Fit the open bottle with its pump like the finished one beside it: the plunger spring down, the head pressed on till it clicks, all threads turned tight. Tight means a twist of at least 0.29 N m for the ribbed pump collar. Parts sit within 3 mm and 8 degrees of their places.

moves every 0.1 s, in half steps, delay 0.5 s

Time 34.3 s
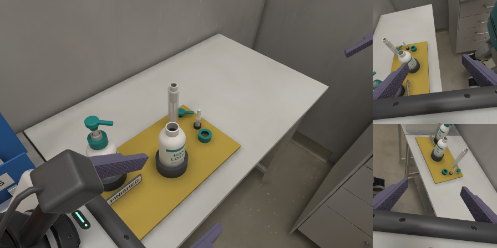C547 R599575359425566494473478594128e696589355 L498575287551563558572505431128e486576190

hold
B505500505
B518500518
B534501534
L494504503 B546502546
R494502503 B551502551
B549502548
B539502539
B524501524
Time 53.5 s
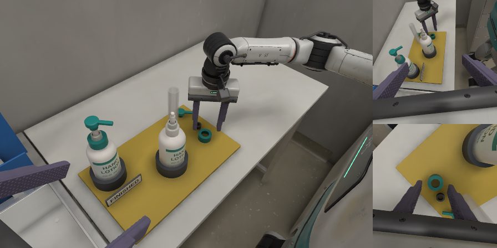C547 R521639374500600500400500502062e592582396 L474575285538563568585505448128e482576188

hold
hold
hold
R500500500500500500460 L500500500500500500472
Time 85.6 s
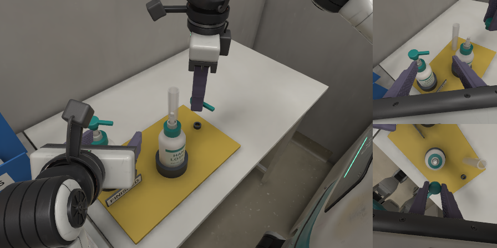C547 R508590349500600500506500600028e573536380 L467593326500557582600500500084e485619236

hold
hold
hold
hold
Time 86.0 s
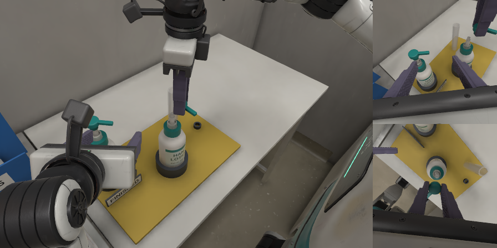C547 R499592347500600500515500599028e567538375 L467594326500557582600500500084e485619236

hold
R489504501
R479508504500502500500
R482510503
R490508502
R497510503
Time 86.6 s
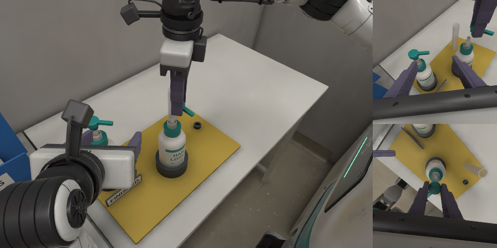C547 R498593347500600500515500599028e567538375 L467593326500557582600500500084e485619236

R500514500
R500516500
R500514500
R500508500
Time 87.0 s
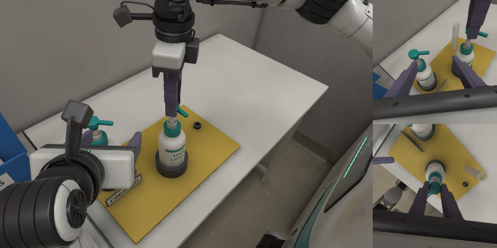C547 R495594348501600500516500599028e565539372 L467594326500557582600500500084e485619236

R500504500
hold
hold
R500510500500500500500
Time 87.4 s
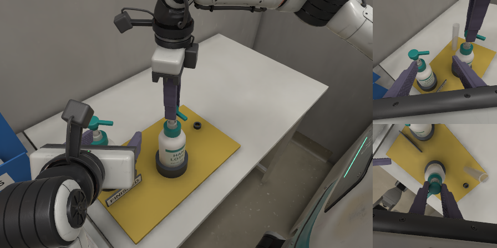C547 R495597348500600500516500599028e565540373 L467593326500557582600500500084e485619236

R500518500
R500524500
R500530500
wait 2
R500518500
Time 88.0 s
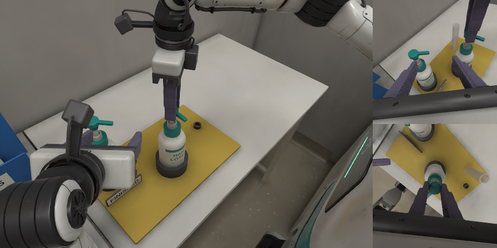C547 R495598348500600500516500599028e565541373 L467593326500557582600500500084e485619236

R502508501
R502506501
hold
hold
R500506500
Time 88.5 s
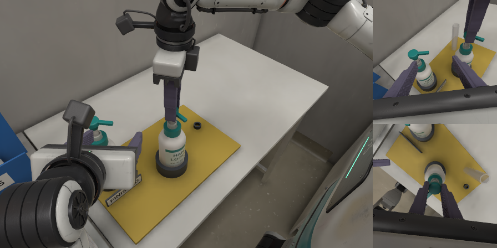C547 R495598348499600500517500599028e565541374 L467593326499557582600500500084e485619236

R500506500501500498516
hold
hold
R500502500
R500492500499500502500
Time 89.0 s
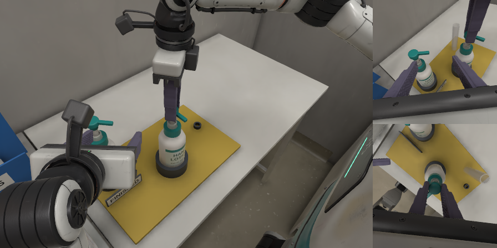C547 R495598348499600500516500599028e565541374 L467593326500557582600500500084e485619236

R500460500498500506500
R503430503496500515500
R519430505492500529500
R534446509489500542500
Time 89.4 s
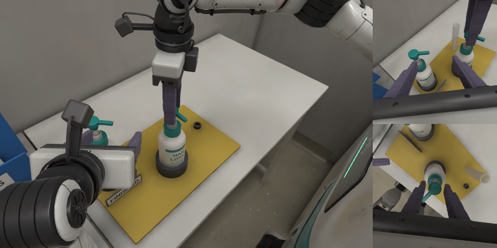C547 R495599348500600500516500599044e565541373 L467594326500557582600500500084e485619236

R545462514485500553500
R554474516482500557500
R560482515483500556500
R561484517486500548500
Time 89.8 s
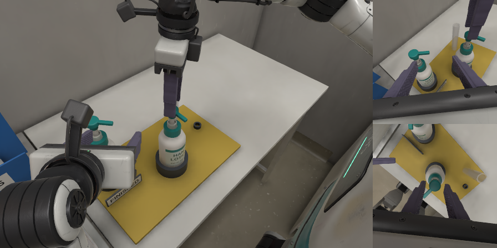C547 R495593348497600499516501599044e568538375 L467594326500557582600500500084e485619236

R554488513489498535500
R529494506493498518500
R507500501
hold
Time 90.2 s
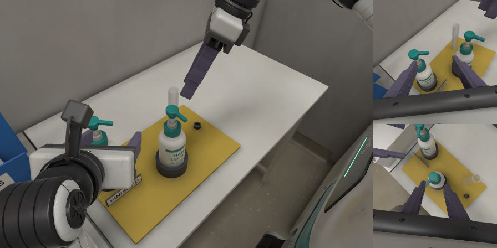C547 R504581351458590489513518598044e595540395 L467593326500557582600500500084e485619236

hold
hold
hold
hold
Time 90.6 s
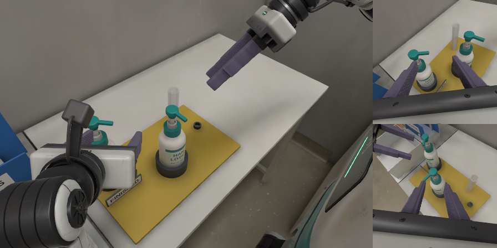C547 R515578354435574482506528596044e620550403 L467593326500557582600500500084e485619236

hold
hold
hold
hold
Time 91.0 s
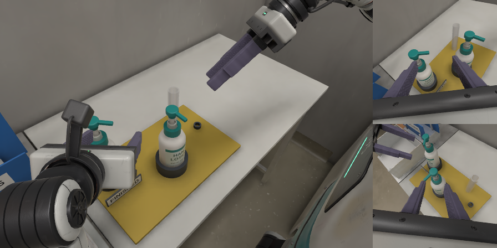C547 R515579354435574482506528596044e620550403 L467593326500557582600500500084e485619236

hold
hold
hold
hold
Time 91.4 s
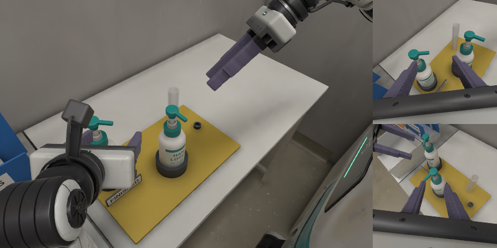C547 R514579354436574482506528596044e620550403 L467593326500557582600500500084e485619236

hold
hold
hold
hold
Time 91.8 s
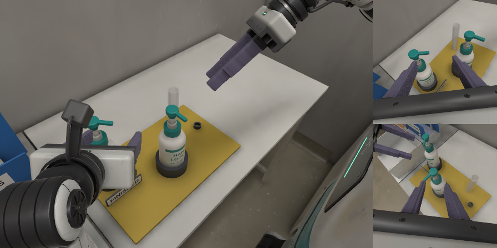C547 R514579354436574482506528596044e620550403 L467593326500557582600500500084e485619236

done
